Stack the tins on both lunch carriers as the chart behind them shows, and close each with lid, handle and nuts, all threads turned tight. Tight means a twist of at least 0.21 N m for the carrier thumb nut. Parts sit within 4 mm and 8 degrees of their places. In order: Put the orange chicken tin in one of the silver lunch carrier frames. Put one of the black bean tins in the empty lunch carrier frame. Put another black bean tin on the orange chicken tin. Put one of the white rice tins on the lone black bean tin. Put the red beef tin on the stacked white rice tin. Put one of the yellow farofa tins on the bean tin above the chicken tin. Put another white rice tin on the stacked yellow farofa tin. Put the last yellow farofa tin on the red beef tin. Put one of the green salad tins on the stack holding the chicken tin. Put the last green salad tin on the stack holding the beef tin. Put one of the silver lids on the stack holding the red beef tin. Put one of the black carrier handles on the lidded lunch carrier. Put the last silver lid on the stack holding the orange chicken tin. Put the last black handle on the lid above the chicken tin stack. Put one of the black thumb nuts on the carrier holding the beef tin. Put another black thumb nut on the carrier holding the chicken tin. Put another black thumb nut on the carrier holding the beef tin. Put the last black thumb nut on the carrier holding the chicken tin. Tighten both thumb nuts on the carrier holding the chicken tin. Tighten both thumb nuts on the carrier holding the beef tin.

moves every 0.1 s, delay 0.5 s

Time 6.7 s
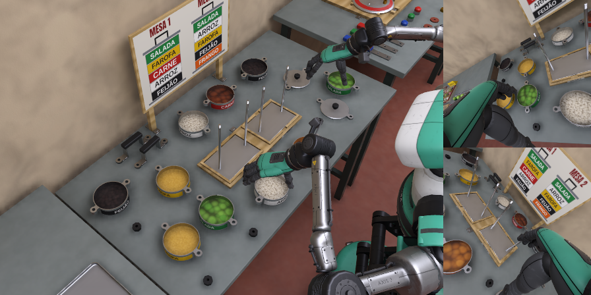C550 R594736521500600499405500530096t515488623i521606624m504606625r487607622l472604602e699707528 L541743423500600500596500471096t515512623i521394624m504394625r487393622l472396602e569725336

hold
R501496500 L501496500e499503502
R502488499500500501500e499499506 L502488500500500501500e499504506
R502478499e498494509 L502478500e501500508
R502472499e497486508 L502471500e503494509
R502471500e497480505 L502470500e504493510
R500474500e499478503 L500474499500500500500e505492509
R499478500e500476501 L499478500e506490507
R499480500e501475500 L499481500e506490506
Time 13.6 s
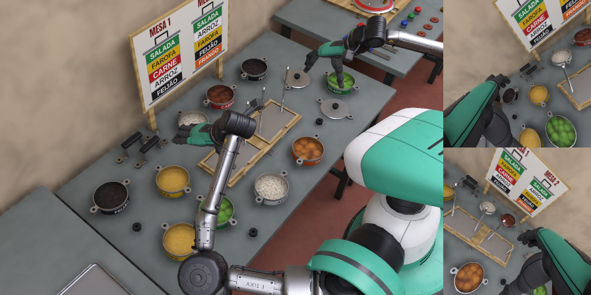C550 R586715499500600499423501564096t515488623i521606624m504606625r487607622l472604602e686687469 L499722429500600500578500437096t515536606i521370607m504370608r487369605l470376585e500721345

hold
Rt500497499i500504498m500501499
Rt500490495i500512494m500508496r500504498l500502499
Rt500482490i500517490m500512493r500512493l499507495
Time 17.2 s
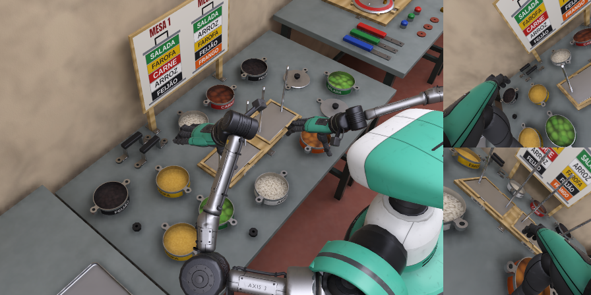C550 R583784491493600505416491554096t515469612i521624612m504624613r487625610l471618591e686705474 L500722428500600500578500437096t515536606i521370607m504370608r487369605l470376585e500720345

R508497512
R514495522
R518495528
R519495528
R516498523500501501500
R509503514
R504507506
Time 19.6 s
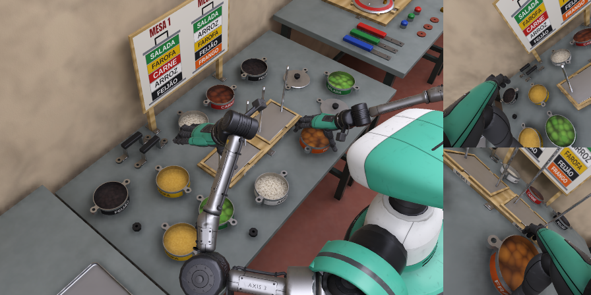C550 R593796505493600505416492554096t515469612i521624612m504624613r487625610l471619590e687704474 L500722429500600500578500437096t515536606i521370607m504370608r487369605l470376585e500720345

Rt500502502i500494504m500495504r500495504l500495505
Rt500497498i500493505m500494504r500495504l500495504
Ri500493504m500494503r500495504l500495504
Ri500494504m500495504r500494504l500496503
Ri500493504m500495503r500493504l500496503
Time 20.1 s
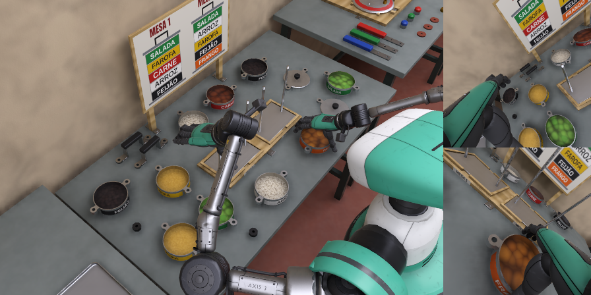C550 R593796505493600505417492554096t515471613i521622614m504622615r487622612l472616593e687704474 L500722428500600500578500437096t515536606i521370607m504370608r487369605l470376585e500720345

Ri500496503m500495503r500493503l500494504
Ri500499500m500494503r500494503l500494504
Rm500495503r500495502l500495503
Rm500495502r500495501
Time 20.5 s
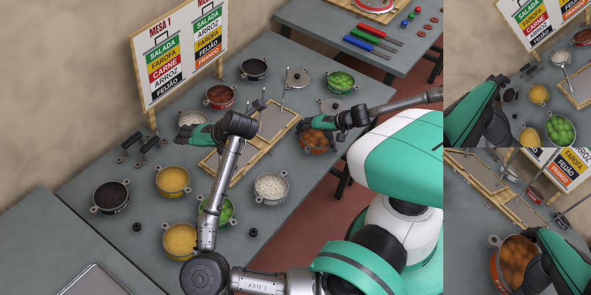C550 R593796505493600505417492554096t515469612i521614620m504615620r487616617l472610598e687704474 L500722428500600500578500437096t515536606i521370607m504370608r487369605l470376585e500720345

Rm500495501r500495500l500497502
Rm500495500r500495500
Rt500503502i500498501m499500500r500501500l500501499
Rt500509505i500494502m500499500r500501500
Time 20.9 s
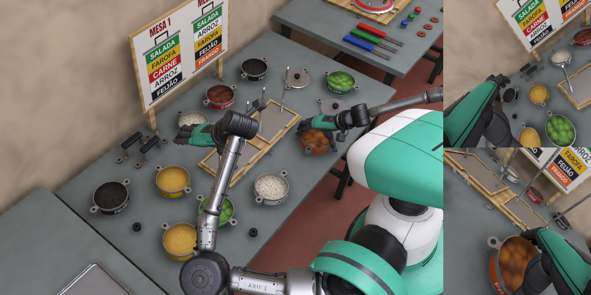C550 R593796505493600505417491554096t515469612i521611621m504609624r488608621l472603603e687704474 L500722428500600500578500437096t515536606i521370607m504370608r487369605l470376585e500720345

Rt500513507i500491503m500496501
Rt500512506i500492503m500494501r500498501
Rt500509504i500490504m500491501r500497501l500502499
Ri499489504m500489501
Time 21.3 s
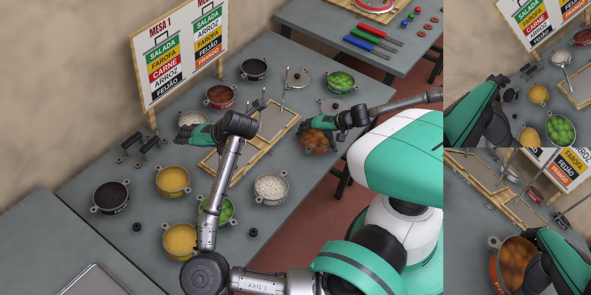C550 R593796505493600505417492554096t515469612i521612621m504605625r488602621l472599605e687704474 L500722428500600500578500437096t515536606i521370607m504370608r487369605l470376585e500720345

Rt499505502i499487504r500498500
Rt498505502
Rt498505502i500490503m501492501r500499500l500501500
Rt500503501i500498501m500498500
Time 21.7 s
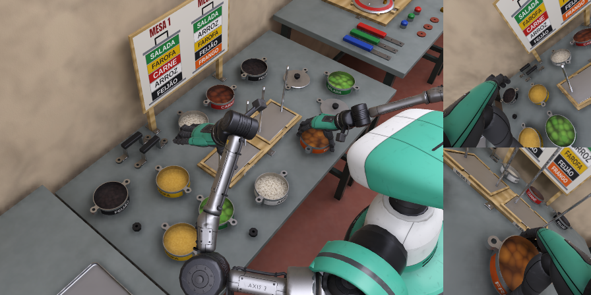C550 R593796505493600505417492554096t516479618i521609622m504605625r487603622l472599605e687704474 L500722428500600500578500437096t515536606i521370607m504370608r487369605l470376585e500720345

Rt501502501i500502499m500501500r500501500
Rt501500500i500502499m500502499r500502500
Rt501499500i500502499m500502499r500502500l500501499
Rt500499500i500502499m500502499r500503500l500502499
Rt500495496i500506496m500507496r500507497l500506497
Rt499492492i499512490m500514490r500512493l500509494
Rt499491491i500510492m500514491r500513491l500513490
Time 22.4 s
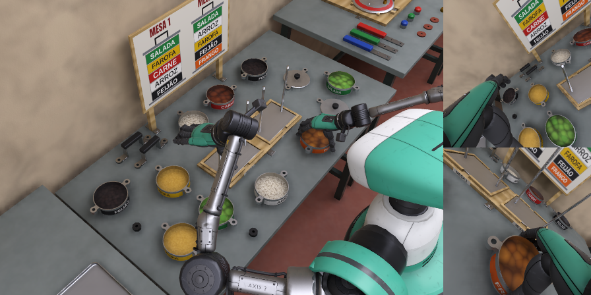C550 R593796505493600505417491554096t516476616i521611622m504606625r487603622l472600604e687704474 L500722428500600500578500437096t515536606i521370607m504370608r487369605l470376585e500720345

Rt499494491m500509493l498515487
Rt499497496i500501499m500504497r500508494
Rt500499500
Rt501500502
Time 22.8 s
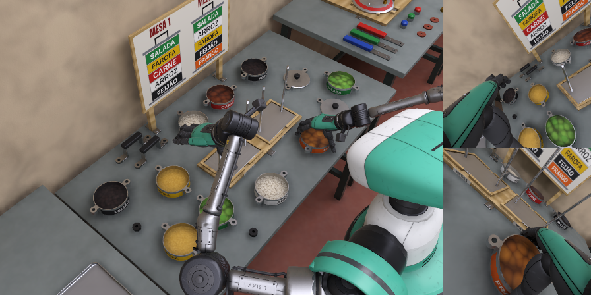C550 R593796505493600505417492554096t516470613i521616618m504612622r487610620l472605602e687704474 L500722428500600500578500437096t515536606i521370607m504370608r487369605l470376585e500720345

Rt501502503
Rt500503503
Rt500503503
Rt500503503
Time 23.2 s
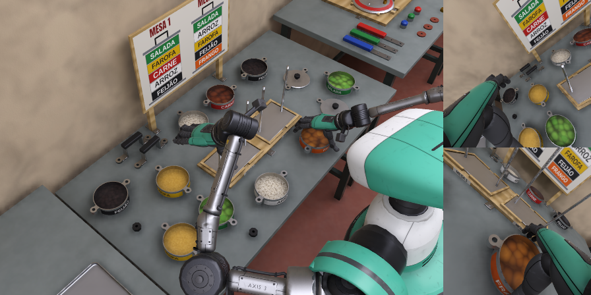C550 R593796505493600505417492554096t514464606i521624612m504624614r487623611l471617592e687704474 L500722428500600500578500437096t515536606i521370607m504370608r487369605l470376585e500720345

Rt500503503
R500499500
R500494500
R500487500
R500478500
R500474499
R500478499
R500486500
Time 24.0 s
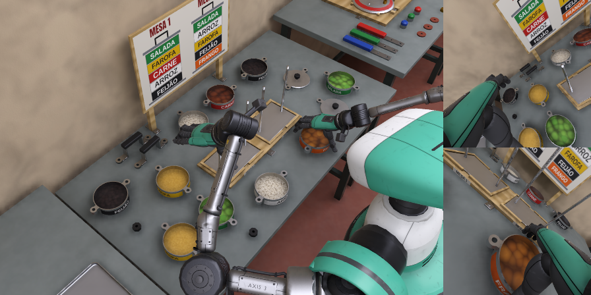C550 R593796505493600505417492554096t515470612i521624612m504624613r487625609l471618591e687704474 L500722428500600500578500437096t515536606i521370607m504370608r487369605l470376585e500720345

R500493500
hold
hold
hold
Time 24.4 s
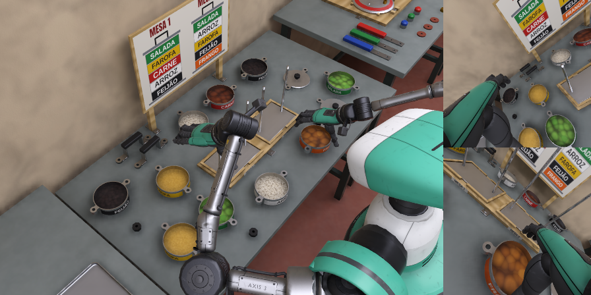C550 R592787505493600505417491555096t515470612i521624612m504624613r487625609l471618591e688699472 L500722428500600500578500437096t515536606i521370607m504370608r487369605l470376585e500720345

R500506500
R500513501
R500521501
R500525500
R500522500
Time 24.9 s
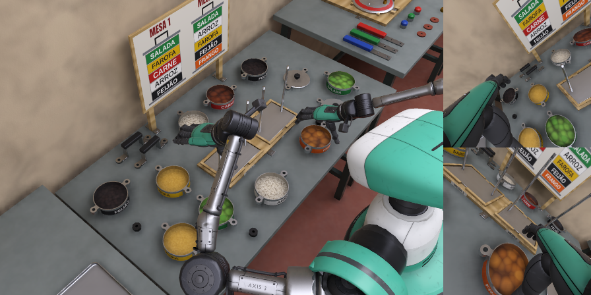C550 R592785505493600505417491555096t515470612i521624612m504624613r487625609l471618591e688696471 L500722429500600500578500437096t515536606i521370607m504370608r487369605l470376585e500720345

R500515500
R500506500
hold
hold
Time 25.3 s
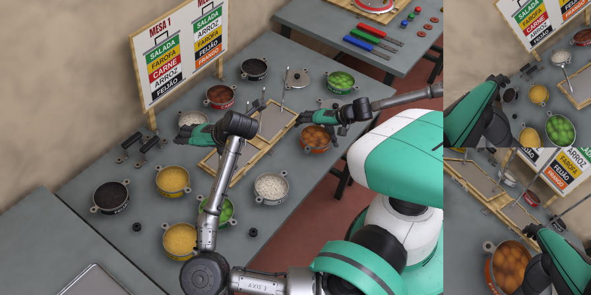C550 R592790505493600505417492554096t515470612i521624612m504624613r487625609l471618591e687700472 L500722428500600500578500437096t515536606i521370607m504370608r487369605l470376585e500720345

R500500500
hold
hold
Rt500503501i500498501m500497502r500498502l501496503
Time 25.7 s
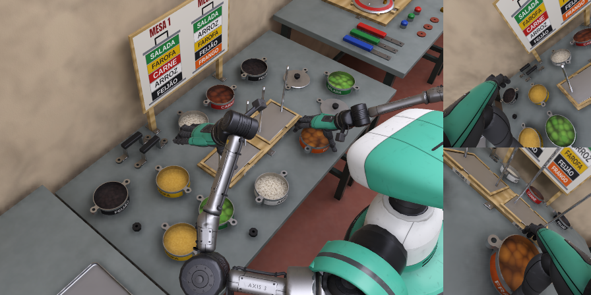C550 R592796505493600505417492554096t515470612i521624612m504624613r487625609l471618591e687705474 L500722428500600500578500437096t515536606i521370607m504370608r487369605l470376585e500720345

Rt500505503i500496503m500495504r500496504l501494505
Rt499500500r500496504l500494505
Rt500497499i500497503m500495504r500495504l499495504
Ri500497503m500495504r500494504l499493505
Rt500498498i500496503m500495503r500494504l500493504
Ri500495503m500495503r500494504
Ri500495503m500495503r500494503
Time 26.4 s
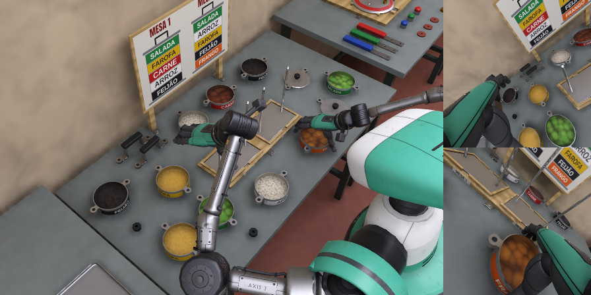C550 R592796505493600505417492554096t515472614i521621614m504621616r487622612l473611598e687705474 L500722428500600500578500437096t515536606i521370607m504370608r487369605l470376585e500720345

Ri500496503m500495503r500494503l500501500
Ri500496503m500495503r500494503l500502499
Ri500501500m500495502r500495502l500505497
Ri500500499m500495501r500495501
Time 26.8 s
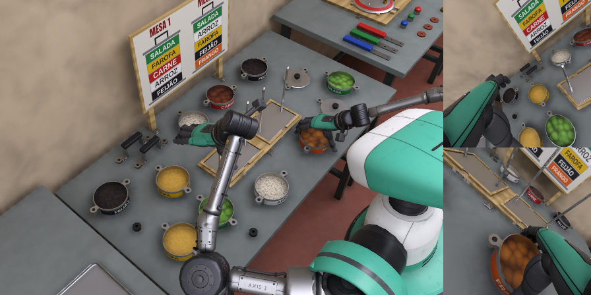C550 R592796505493600505417492554096t515468611i521617617m504615621r487615617l472602603e687705474 L500722428500600500578500437096t515536606i521370607m504370608r487369605l470376585e500720345

Rm500495501r500495500
Rt500504503i500494503m500499501r500498500
Rt500510506i500491505m500498501r500499500
Rt500514508i500488504m500496500l500499500
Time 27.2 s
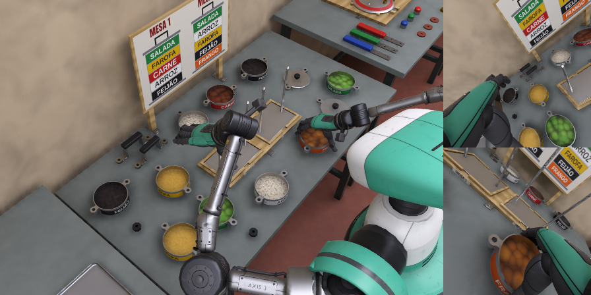C550 R592796505493600505417491554096t515468611i521613620m504609624r487608621l472603603e687705474 L500722428500600500578500437096t515536606i521370607m504370608r487369605l470376585e500720345

Ri500490503m500495500r500499501
Rt500511504i499488504m500492501r500497501l499500500
Rt501510503i499489504m500490500l500501500
Ri499487505m500489501r500499500
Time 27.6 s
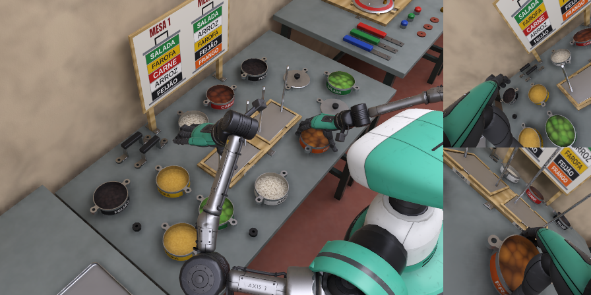C550 R592796505493600505417491554096t515469612i521611621m504607625r487604621l472607601e687705474 L500722428500600500578500437096t515536606i521370607m504370608r487369605l470376585e500720345

hold
Rt499505502m501491501r500499500l500498501
R501498499i499485505r500499500
R501490499
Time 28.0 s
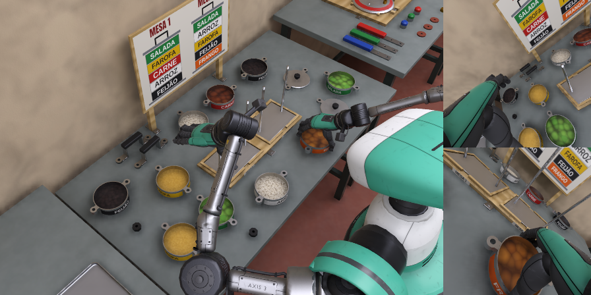C550 R592796505493600505416491554096t514481618i521607623m504603625r487602622l472606601e687705474 L500722428500600500578500437096t515536606i521370607m504370608r487369605l470376585e500720345

R498476502t498505501r500499500l500501499
R491460506i499485504l500502499
R483450509500501500500e502490497
R477446513500502500500i500490503m500496500r500499500
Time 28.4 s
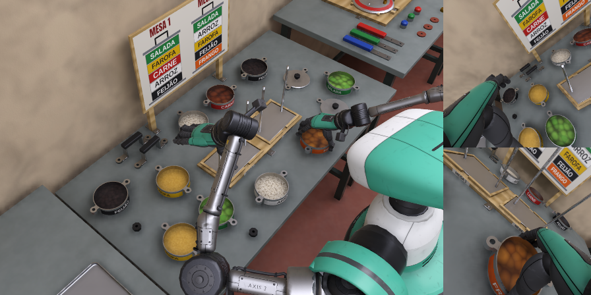C550 R592795505493600505416491554096t516482619i521609623m504602626r487601622l472605602e687704474 L500722428500600500578500437096t515536606i521370607m504370608r487369605l470376585e500720345

R474447516500503501500
R473447517l500498501
R473448517501503500500
R474447517501503500500
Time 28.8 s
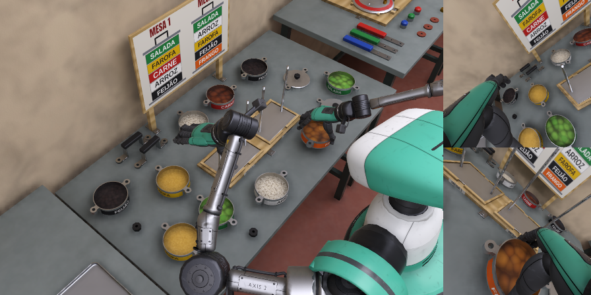C550 R590784507493600505417492555096t515479618i521604625m504598626r487600622l472606601e687700473 L500722429500600500578500437096t515536606i521370607m504370608r487369605l470376585e500720345

R474449518501503501500r500499500l500501499e464557518
R472450519500503501500e451548519
R469453520500503500500
R466457521500503500500
